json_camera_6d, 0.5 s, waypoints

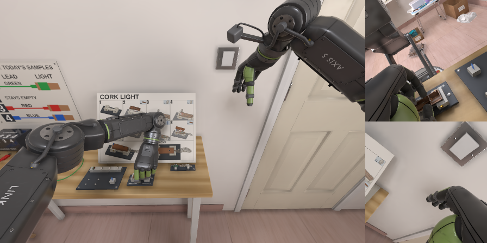R 194 -87 462, 0 86 52, -2 -52 86, 96, tips 15 -12 123, 21 106 124, 4 106 125, -13 107 122, -28 104 102. L -158 211 539, -18 88 45, 2 -45 89, 6, tips 19 -32 105, 18 -62 107, 6 -44 64, -10 -43 57, -22 -42 51. Base. Camera 1275, 0 -86 -52
{"right": {"position": [0.194, -0.087, 0.462], "rotation": [-1.000, 0.010, -0.016, -0.019, -0.516, 0.856], "gripper": 0.096, "thumb": [0.015, -0.012, 0.123], "index": [0.021, 0.106, 0.124], "middle": [0.004, 0.106, 0.125], "ring": [-0.013, 0.107, 0.122], "little": [-0.028, 0.104, 0.102]}, "left": {"position": [-0.158, 0.211, 0.539], "rotation": [-0.984, -0.170, -0.062, 0.022, -0.452, 0.892], "gripper": 0.006, "thumb": [0.019, -0.032, 0.105], "index": [0.018, -0.062, 0.107], "middle": [0.006, -0.044, 0.064], "ring": [-0.010, -0.043, 0.057], "little": [-0.022, -0.042, 0.051]}, "base": [0.000, 0.000, 0.000]}

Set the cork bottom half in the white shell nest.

{"right": {"position": [0.194, -0.086, 0.463], "rotation": [-1.000, 0.011, -0.016, -0.019, -0.516, 0.857], "gripper": 0.096, "thumb": [0.015, -0.012, 0.123], "index": [0.021, 0.106, 0.124], "middle": [0.004, 0.106, 0.125], "ring": [-0.013, 0.107, 0.122], "little": [-0.028, 0.104, 0.102]}, "left": {"position": [-0.158, 0.223, 0.546], "rotation": [-0.984, -0.168, -0.061, 0.021, -0.451, 0.892], "gripper": 0.000, "thumb": [0.019, -0.035, 0.104], "index": [0.019, -0.056, 0.106], "middle": [0.006, -0.045, 0.064], "ring": [-0.010, -0.043, 0.057], "little": [-0.022, -0.041, 0.051]}, "base": [0.000, 0.000, 0.000]}
